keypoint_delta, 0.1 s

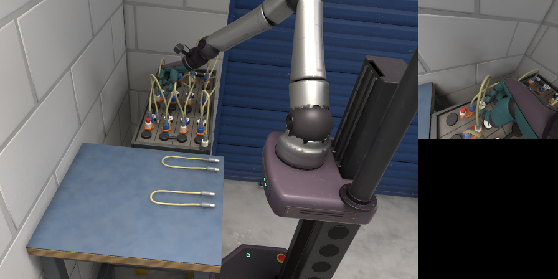R -110 651 1114, -31 89 -33, -67 4 74, 7, tips 15 31 124, 16 64 124, 7 43 74, -10 40 66, -21 39 59. Base. Camera 792, 5 61 79, 100 -9 0

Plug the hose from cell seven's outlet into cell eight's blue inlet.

R488550515508497493519501483t501512496i501488497m500500497r500500497l501500498
